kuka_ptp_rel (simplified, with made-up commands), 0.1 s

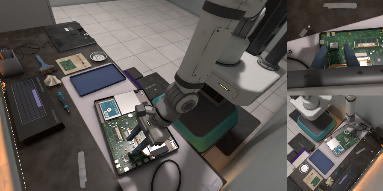R joints -15 45 126 34 -26 -9, 579 83 98, 55 -11 -83, -19 -98 0, 37. Torso joints 237. Camera 729 251 577, -47 -49 -73, -80 59 11

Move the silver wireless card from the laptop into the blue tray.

PTP_REL {A1 -0.07, A2 0.03, A3 0.02, A4 0.13, A5 -0.13, A6 0.32}
